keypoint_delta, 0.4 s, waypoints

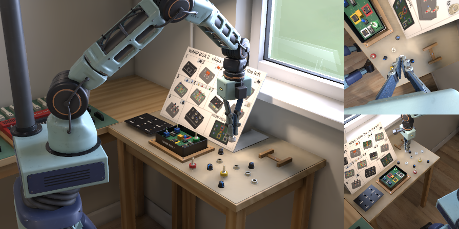R 196 723 1508, 1 100 1, 90 -2 43, 4. Base. Camera 1650, 0 41 91, 100 0 0

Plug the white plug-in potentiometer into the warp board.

R375507548503499501494500499 B500500500
